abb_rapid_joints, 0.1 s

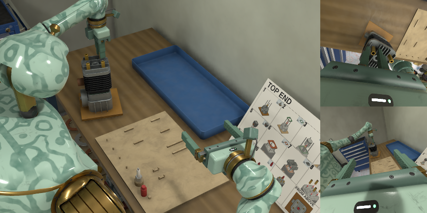R joints 25 51 5 122 -77 73 -57, 423 -200 389, 24 97 -7, 97 -24 -9, 110. L joints 80 54 -51 65 120 -135 -136, 550 486 227, 0 -1 -100, -18 -98 1, 22. Torso joints 312. Base. Camera -153 -722 1109, 49 60 -64, 77 -64 -1
T_ROB_R: MoveAbsJ [25.1,50.8,5.3,122.0,-76.5,73.0,-57.0], vmax, fine, tool0;
T_ROB_R: g_MoveTo 110.0;
T_ROB_L: MoveAbsJ [79.8,53.8,-51.3,64.6,120.0,-134.7,-135.8], vmax, fine, tool0;
T_ROB_L: g_MoveTo 21.7;
Set_torso [312.2];
Set_base [0.0,0.0,0.0];

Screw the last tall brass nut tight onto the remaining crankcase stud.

T_ROB_L: MoveAbsJ [82.0,54.9,-55.6,64.7,120.7,-131.7,-111.4], vmax, fine, tool0;
T_ROB_L: g_MoveTo 22.3;
Set_base [0.1,0.0,0.0];
